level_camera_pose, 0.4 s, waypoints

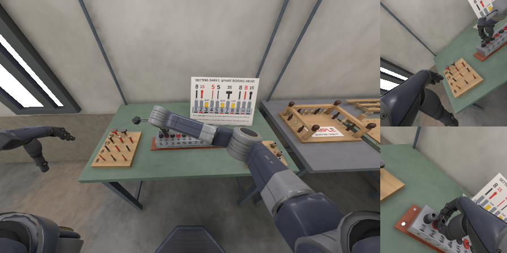R -129 509 455, 0 100 1, -5 -1 100, 9, tips 14 34 124, 24 58 125, 6 59 124, -10 43 56, -22 42 51. L -438 361 234, 0 100 0, 0 0 -100, 96, tips 15 12 123, 21 -106 124, 4 -106 125, -13 -107 122, -28 -104 102. Base. Head 0 46. Camera 616, 0 72 70, 100 0 0
R468627364500600501495499600009t500500500i500500500m500500500r500500500l500500500 L391590309500600500500500400096t500500500i500500500m500500500r500500500l500500500 B500500500 E500500

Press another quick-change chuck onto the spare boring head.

R468629364500600499495501600000t501507498i499497499m500497499l501499501 L390590309500600500500500400096
